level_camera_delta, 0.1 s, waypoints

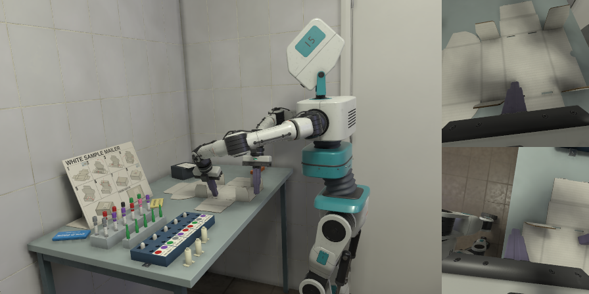R 134 515 1508, -7 98 -19, -91 1 41, 0. L -62 540 1589, 19 88 43, 91 0 -42, 0. Base. Camera 559, -1 19 98, 100 6 0

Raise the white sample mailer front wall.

R500508501500501500500 L500505501499500500500 B500500500
